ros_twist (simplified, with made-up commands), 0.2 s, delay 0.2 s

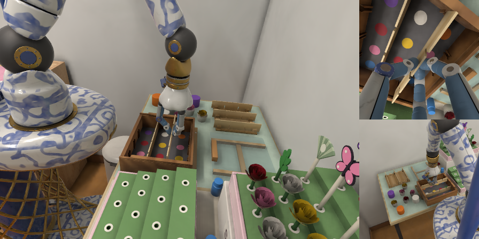R 405 54 870, -1 0 -100, 100 0 -1, 0, tips 0 -9 146, 5 4 145, -5 4 146. Base. Camera 441 -452 1247, -3 83 -55, 99 9 8

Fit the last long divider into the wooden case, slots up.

twist: {linear: {x: 0.001, y: -0.002, z: -0.055}, angular: {x: 0.00, y: 0.00, z: 0.00}}
gripper: {position: 0.024}
thumb: {thumb_x: 0.000, thumb_y: 0.000, thumb_z: 0.000}
index: {index_x: 0.000, index_y: 0.000, index_z: 0.000}
middle: {middle_x: 0.000, middle_y: 0.000, middle_z: 0.000}
cmd_vel: {linear: {x: 0.000, y: 0.000}, angular: {z: 0.00}}
